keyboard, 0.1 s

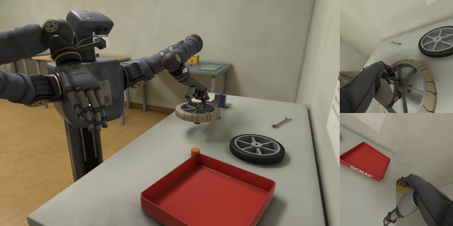R -195 212 548, 0 100 0, 67 0 -75, 96, tips 15 -12 123, 21 106 124, 4 106 125, -13 107 122, -28 104 102. L 118 320 949, 4 100 1, -94 4 -33, 2, tips 17 -34 106, 18 -57 109, 6 -45 63, -10 -43 56, -22 -42 51. Base. Camera 434, 0 35 94, 100 0 0

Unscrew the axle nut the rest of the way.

L> a1 f1 q10 x2
